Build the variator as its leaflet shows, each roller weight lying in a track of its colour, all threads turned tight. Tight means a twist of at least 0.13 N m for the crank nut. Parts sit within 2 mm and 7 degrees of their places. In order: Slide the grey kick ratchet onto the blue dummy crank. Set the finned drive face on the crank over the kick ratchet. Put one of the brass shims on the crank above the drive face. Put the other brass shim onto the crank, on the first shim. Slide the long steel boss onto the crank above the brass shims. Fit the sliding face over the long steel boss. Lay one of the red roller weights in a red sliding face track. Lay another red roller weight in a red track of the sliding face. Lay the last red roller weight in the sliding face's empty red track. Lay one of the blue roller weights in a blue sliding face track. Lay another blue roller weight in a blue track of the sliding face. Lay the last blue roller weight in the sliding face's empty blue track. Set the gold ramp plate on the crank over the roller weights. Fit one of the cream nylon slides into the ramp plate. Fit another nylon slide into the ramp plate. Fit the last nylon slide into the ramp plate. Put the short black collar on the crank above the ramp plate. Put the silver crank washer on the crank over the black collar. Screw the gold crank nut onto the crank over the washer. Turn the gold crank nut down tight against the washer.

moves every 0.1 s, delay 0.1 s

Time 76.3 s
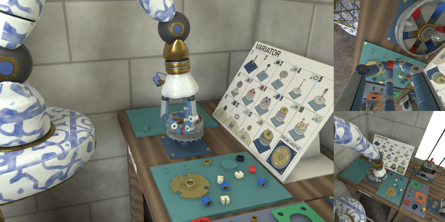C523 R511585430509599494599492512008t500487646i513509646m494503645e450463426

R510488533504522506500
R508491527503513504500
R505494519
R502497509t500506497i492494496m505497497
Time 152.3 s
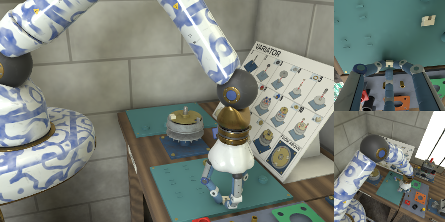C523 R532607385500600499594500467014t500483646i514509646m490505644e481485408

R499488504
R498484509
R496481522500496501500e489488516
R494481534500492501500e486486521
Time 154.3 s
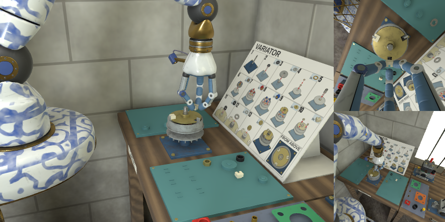C523 R521577446499600499594501535014t500484646i515508646m491505644e456468430

hold
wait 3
Ri496496498
hold
hold
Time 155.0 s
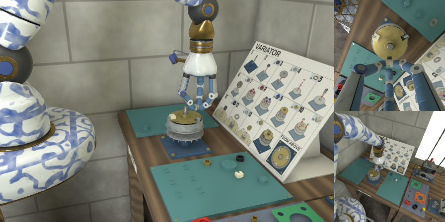C523 R521578446499600499594501535014t500484646i515509646m491505644e457468430

R500505500
R501510500
R501512500
R501511500500501499500
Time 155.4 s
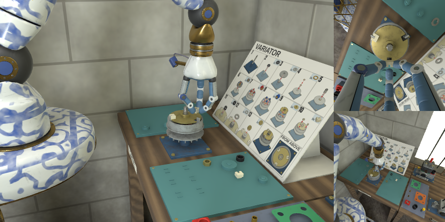C523 R521580446499600499594501535014t500484646i515509646m491505644e458468430

R500507500
R500504500
R501502499
R501502499
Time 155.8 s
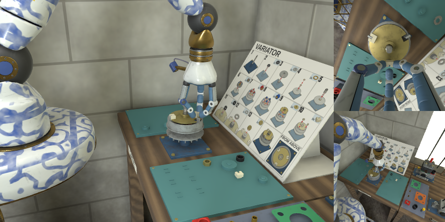C523 R521583446500600499594500534014t500484646i515509646m491505644e459470431

hold
hold
hold
R500500499
hold
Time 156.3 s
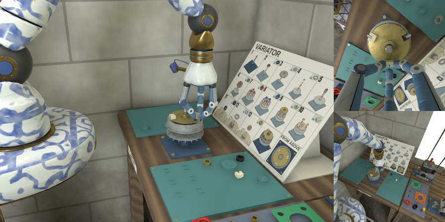C523 R521584446500600499594500534014t500484646i515509646m491505644e459470431

R500500500
hold
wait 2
R499500500495500495500
R498501500492500491500
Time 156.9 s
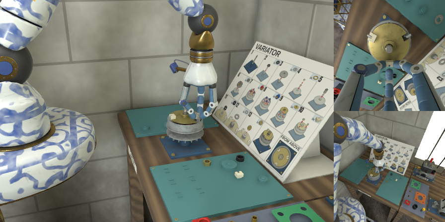C523 R522584446501600498594500534014t500484646i515509646m491505644e459470431

R498500501494500492500
hold
R500501500
R501502500
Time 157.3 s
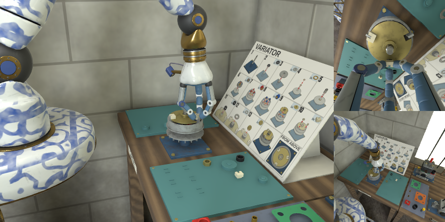C523 R521584446510599491594494535014t500484646i515509646m491505644e455469435

R501503500503500503500
R502503499505500506500
R501502498504500505500
hold
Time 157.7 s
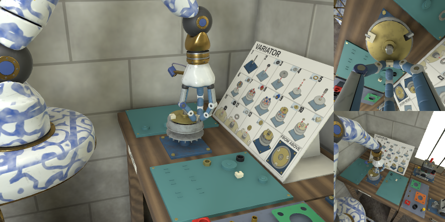C523 R522585446505600496594497534014t500484646i514509646m491505644e458470433

R500500500
hold
hold
hold
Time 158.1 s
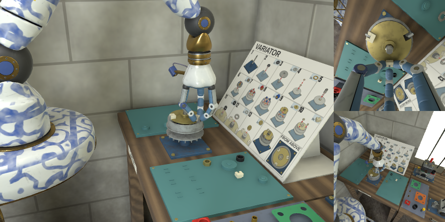C523 R522585446504600496594498534014t500484646i514509646m491505644e459470433

Rt500502499i498497499
Rt500499500i499500500
Ri501500500m499501500
Rt500499500i502501500m498501500
R500498500t500498500i503501500m497502500
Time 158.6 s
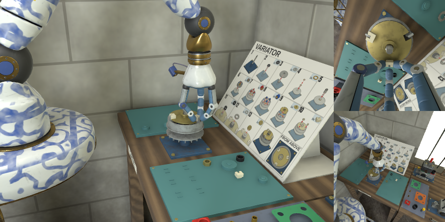C523 R522585446504600496594498534015t500482646i515510647m491506644e459470433

R500497500t500497500i503501500m497502500
R500497500t500497500i503501500m496502501
Rm495503501
Rt500498500m495503502
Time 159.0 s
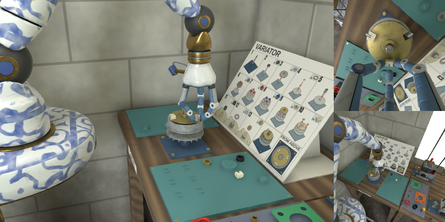C523 R522585446504600496594498534021t500480646i517511646m488507644e458470432

Rm495502501
Rm497502501
Rm498501501
hold
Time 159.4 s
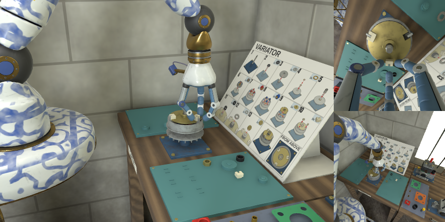C523 R522584446504600496594498534029t500477646i519511646m481511646e458470432

hold
R500501498502501502500
R501502497503501504500
R500502496
R498501497501500501500
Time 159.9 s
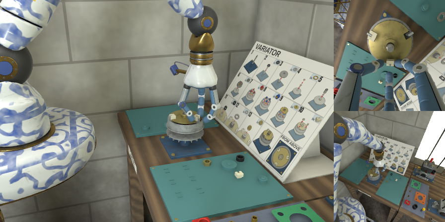C523 R522585445500600499594500533029t500477646i519511646m481511647e460470431

R497500497
hold
R502500501i500499500
R503500504
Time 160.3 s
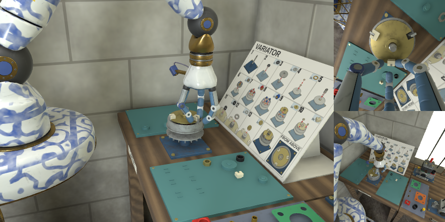C523 R521585444500600499594500534029t500477646i519512647m481511647e460470430

hold
hold
hold
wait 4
R500493500
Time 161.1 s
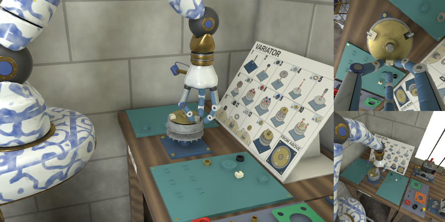C523 R522585445500600499594500534029t500477646i519511647m481511647e460470431

R501487499
R503484495
R506486490500499500500
R509492487500496500500
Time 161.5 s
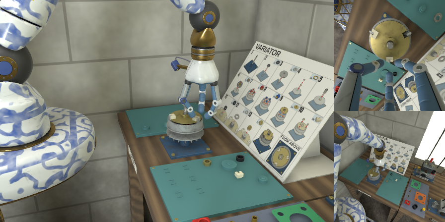C523 R522581444500600499594500534029t500477646i519511647m481511647e459469430

R511498485500491500500
R511502484500483500500
R510504484500475500500
R510505485500468500500
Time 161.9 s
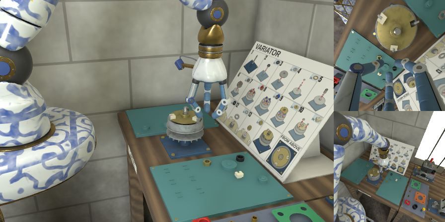C523 R527579438500600499588500547029t500477646i519511647m481511647e461469426

R510506485500463500500
R510506485500461500500
R511506485500461500500
R510507485500461500500
